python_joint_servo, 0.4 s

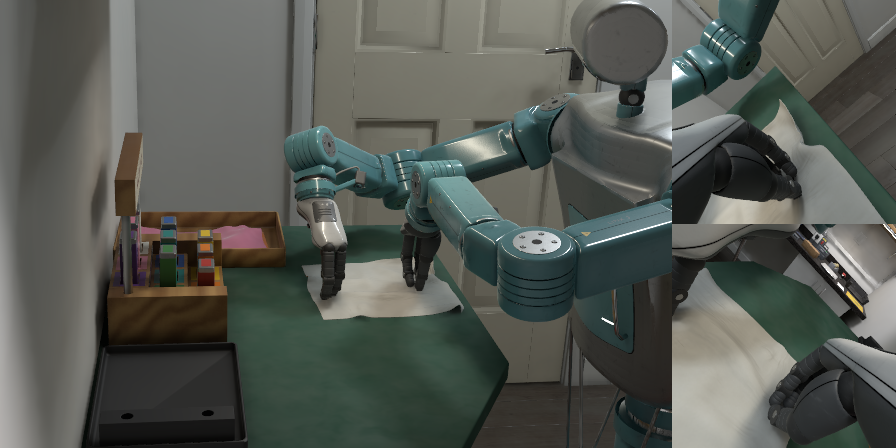R joints 78 25 -46 85 84 -87 -42, 583 -90 814, 0 0 -100, 3 100 0, 2, tips 16 43 121, 21 55 124, 4 66 124. L joints 97 15 -82 106 83 -61 -3, 434 -88 816, 0 0 -100, 3 100 0, 1, tips 15 -44 125, 21 -63 125, 4 -56 125. Torso joints 132. Base. Camera 945 1324 1416, -24 -92 -32, -97 24 4
right.servo_j([1.366, 0.440, -0.796, 1.475, 1.461, -1.521, -0.726])
right.gripper.move(0.002)
right.move_thumb(0.016, 0.043, 0.121)
right.move_index(0.021, 0.055, 0.124)
right.move_middle(0.004, 0.066, 0.124)
left.servo_j([1.700, 0.264, -1.435, 1.850, 1.454, -1.059, -0.045])
left.gripper.move(0.001)
left.move_thumb(0.015, -0.044, 0.125)
left.move_index(0.021, -0.063, 0.125)
left.move_middle(0.004, -0.056, 0.125)
torso.move(0.132)
base.move(0.000, 0.000, 0.000)

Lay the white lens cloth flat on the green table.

right.servo_j([1.366, 0.440, -0.796, 1.473, 1.460, -1.524, -0.725])
right.gripper.move(0.000)
right.move_thumb(0.015, 0.042, 0.125)
right.move_index(0.021, 0.053, 0.126)
right.move_middle(0.004, 0.060, 0.126)
left.servo_j([1.698, 0.261, -1.435, 1.845, 1.453, -1.057, -0.049])
left.gripper.move(0.000)
left.move_thumb(0.015, -0.049, 0.123)
left.move_index(0.021, -0.058, 0.124)
left.move_middle(0.004, -0.053, 0.125)
